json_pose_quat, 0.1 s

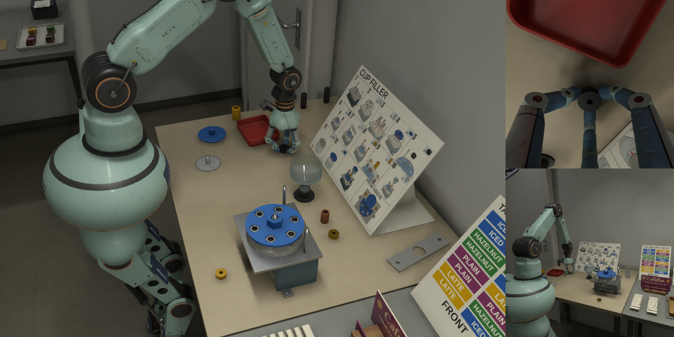R 467 49 816, 1 0 -100, 100 -5 1, 28, tips 0 -22 146, 19 11 146, -19 11 146. Base. Camera 25 -1126 1727, 22 75 -62, 96 -29 -2
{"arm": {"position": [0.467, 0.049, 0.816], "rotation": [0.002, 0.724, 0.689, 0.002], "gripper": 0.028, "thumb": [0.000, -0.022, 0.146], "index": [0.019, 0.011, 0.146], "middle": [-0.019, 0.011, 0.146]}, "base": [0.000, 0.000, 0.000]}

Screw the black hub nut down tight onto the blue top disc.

{"arm": {"gripper": 0.012, "thumb": [0.000, -0.007, 0.140], "index": [0.001, 0.001, 0.136], "middle": [-0.001, 0.001, 0.136]}}
